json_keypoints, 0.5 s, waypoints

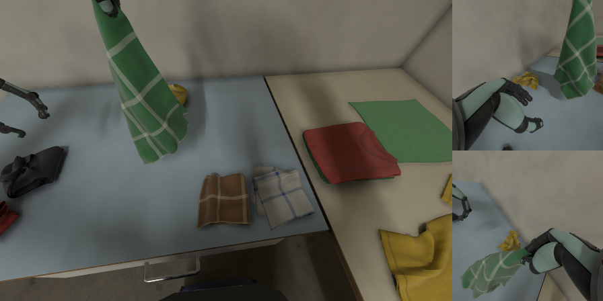R 497 109 482, -4 -1 -100, 97 22 -4, 0, tips 12 40 101, 17 44 104, 5 45 104. L 490 322 312, -19 -47 -86, -93 37 0, 36, tips 13 -15 105, 18 -63 105, 4 -64 105. Base. Head -5 38. Camera 227 -5 566, 57 -7 -82, -8 -100 3
{"right": {"points": [501.1, 110.3, 602.3, 487.0, 106.6, 482.8, 506.5, 111.0, 482.0], "thumb": [11.5, 40.1, 101.3], "index": [17.5, 44.2, 103.8], "middle": [4.7, 45.4, 104.2]}, "left": {"points": [512.7, 378.2, 415.9, 464.3, 332.2, 312.4, 516.2, 311.8, 312.2], "thumb": [12.5, -15.2, 104.5], "index": [17.7, -63.3, 105.4], "middle": [3.9, -63.7, 105.1]}, "base": [0.0, 0.0, 0.000], "head": [-0.087, 0.664]}

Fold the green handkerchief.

{"right": {"points": [515.4, 94.1, 631.0, 505.3, 92.8, 511.0, 525.6, 94.5, 511.0], "thumb": [17.0, 62.0, 87.7], "index": [16.8, 28.4, 95.2], "middle": [4.4, 36.3, 99.8]}, "left": {"points": [512.7, 378.4, 415.9, 464.5, 332.3, 312.4, 516.0, 312.0, 312.2], "thumb": [12.4, -15.1, 104.5], "index": [17.7, -62.8, 105.4], "middle": [3.2, -64.5, 105.2]}, "base": [-0.2, 0.1, -0.001]}
